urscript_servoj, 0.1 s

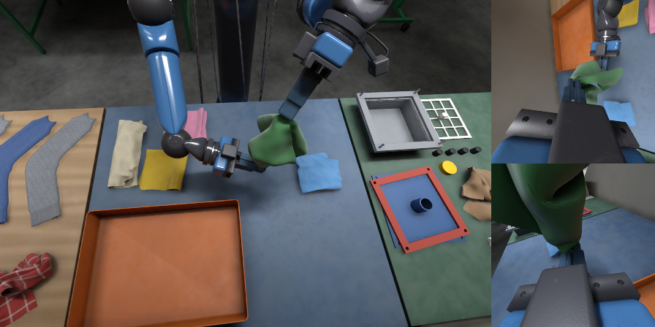R joints -12 15 53 85 -66 -108, 516 81 157, 16 96 -23, 99 -16 0, 5. L joints -3 2 133 25 -98 -96, 497 105 382, 53 -44 -73, -74 18 -64, 2. Torso joints 841. Base. Camera 738 10 704, -39 5 -92, 0 100 6
servoj([-0.2026, 0.2595, 0.9224, 1.4824, -1.1497, -1.8934]) # right
rq_move(240) # right
servoj([-0.0447, 0.0386, 2.3284, 0.4317, -1.7105, -1.6688]) # left
rq_move(250) # left
set_torso([0.841])
set_base([0.000, 0.000, 0.0000])

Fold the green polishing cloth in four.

servoj([-0.2094, 0.1592, 1.1516, 1.3747, -1.0762, -1.6982]) # right
rq_move(255) # right
servoj([-0.0334, 0.0356, 2.3262, 0.4378, -1.7096, -1.6782]) # left
rq_move(255) # left
